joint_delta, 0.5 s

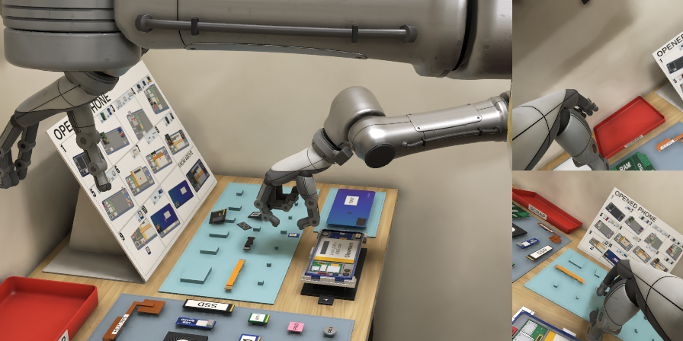R joints -14 45 -17 118 17 -52 38, 458 -405 71, 3 6 -100, 100 -6 2, 18, tips 16 25 122, 18 71 124, 7 47 80, -11 44 71. L joints 89 32 -83 85 -123 70 -101, 674 -27 309, 0 0 -100, -100 0 0, 104, tips 9 10 133, 25 -112 135, 6 -113 135, -11 -113 131. Torso joints 882. Base. Camera 195 876 736, 22 -89 -39, -97 -23 -2

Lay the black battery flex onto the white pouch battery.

R605465474356513536475488t502509500i500494500m500500500r500500500 L501501500503500501502500 B500500500
